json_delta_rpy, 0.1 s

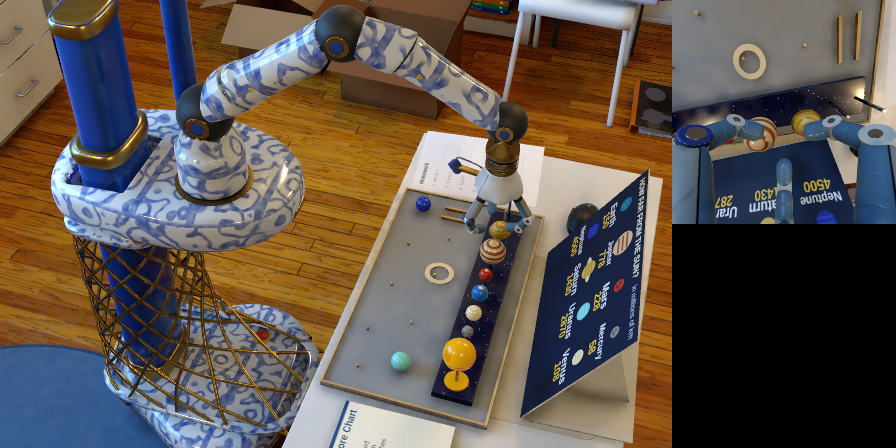R 645 52 136, 0 1 -100, 67 74 1, 47, tips 0 -32 133, 27 15 132, -27 16 132. Camera 782 -1259 1378, -24 68 -69, 95 31 -3

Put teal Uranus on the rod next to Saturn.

{"arm": {"position": {"x": 0.0, "y": 0.1, "z": 0.0}}}
